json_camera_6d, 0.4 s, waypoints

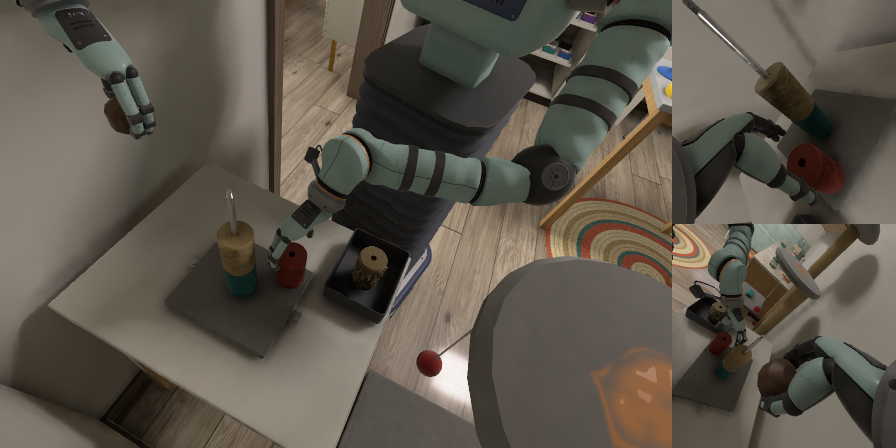R -252 -133 425, -15 60 79, 71 62 -33, 45, tips 13 10 104, 18 68 105, 3 67 106. L -79 43 629, -17 58 80, 66 -54 53, 79, tips 13 7 104, 18 -85 106, 4 -85 105. Base. Camera 672, 15 -59 -79
{"right": {"position": [-0.252, -0.133, 0.425], "rotation": [0.687, -0.512, 0.515, 0.712, 0.618, -0.335], "gripper": 0.045, "thumb": [0.013, 0.010, 0.104], "index": [0.018, 0.068, 0.105], "middle": [0.003, 0.067, 0.106]}, "left": {"position": [-0.079, 0.043, 0.629], "rotation": [-0.734, -0.614, 0.290, 0.658, -0.538, 0.527], "gripper": 0.079, "thumb": [0.013, 0.007, 0.104], "index": [0.018, -0.085, 0.106], "middle": [0.004, -0.085, 0.105]}, "base": [0.000, 0.000, 0.000]}

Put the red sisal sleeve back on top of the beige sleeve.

{"right": {"position": [-0.252, -0.133, 0.425], "rotation": [0.679, -0.520, 0.518, 0.719, 0.612, -0.329], "gripper": 0.030, "thumb": [0.015, 0.024, 0.103], "index": [0.017, 0.059, 0.104], "middle": [0.004, 0.063, 0.105]}, "left": {"position": [-0.078, 0.042, 0.635], "rotation": [-0.727, -0.607, 0.321, 0.671, -0.530, 0.519], "gripper": 0.079, "thumb": [0.013, 0.007, 0.105], "index": [0.018, -0.084, 0.106], "middle": [0.004, -0.085, 0.105]}, "base": [0.000, 0.000, -0.001]}
